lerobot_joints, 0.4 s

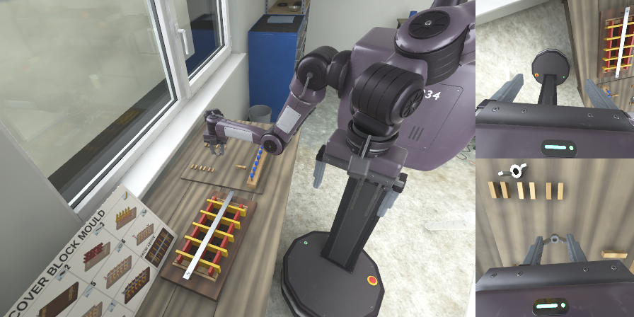R joints 3 18 87 71 45 -87 23, 56 -679 54, 0 -1 -100, -44 90 -1, 41. L joints 159 4 -126 110 -34 55 -158, 375 -25 479, 0 0 -100, 0 -100 0, 110. Torso joints 855. Base. Camera 735 6 854, -58 -48 -66, -60 80 -5
{"right_j1.pos": 3.2, "right_j2.pos": 17.6, "right_j3.pos": 86.7, "right_j4.pos": 70.6, "right_j5.pos": 44.6, "right_j6.pos": -86.9, "right_j7.pos": 22.7, "right_grip.pos": 37, "left_j1.pos": 158.9, "left_j2.pos": 3.7, "left_j3.pos": -126.1, "left_j4.pos": 110.3, "left_j5.pos": -34.4, "left_j6.pos": 54.8, "left_j7.pos": -157.7, "left_grip.pos": 100, "t1.pos": 854.9, "forward.pos": 0.0, "left.pos": 0.0, "turn_left.pos": 0.0}

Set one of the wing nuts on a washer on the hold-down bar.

{"right_j1.pos": -1.2, "right_j2.pos": 10.6, "right_j3.pos": 72.2, "right_j4.pos": 84.7, "right_j5.pos": 47.8, "right_j6.pos": -95.9, "right_j7.pos": 22.6, "right_grip.pos": 28, "left_j1.pos": 158.9, "left_j2.pos": 3.7, "left_j3.pos": -126.1, "left_j4.pos": 110.2, "left_j5.pos": -34.4, "left_j6.pos": 54.8, "left_j7.pos": -157.7, "left_grip.pos": 100, "t1.pos": 854.9, "forward.pos": 0.1, "left.pos": 0.1, "turn_left.pos": 0.0}
